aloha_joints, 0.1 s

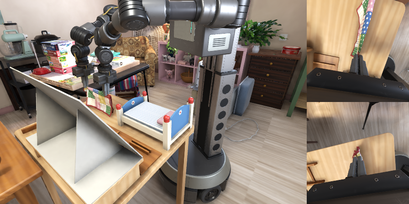R joints 92 4 -124 50 -66 15 19, 672 -191 127, 7 -12 -99, -86 -51 0, 2. L joints 94 -3 -118 75 -54 8 112, 570 -23 128, 9 -15 -99, -86 -51 0, 2. Torso joints 724. Base. Camera 610 848 491, -29 -84 -46, -94 34 -3
[1.649, -0.055, -2.062, 1.308, -0.946, 0.137, 1.958, 0.02, 1.613, 0.076, -2.171, 0.881, -1.158, 0.269, 0.333, 0.02, 0.724, 0.000, 0.000, 0.000]

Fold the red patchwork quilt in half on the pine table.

[1.648, -0.073, -2.073, 1.359, -0.930, 0.106, 2.018, 0.05, 1.620, 0.154, -2.132, 1.033, -1.156, 0.188, 0.390, 0.04, 0.724, 0.000, 0.000, -0.001]
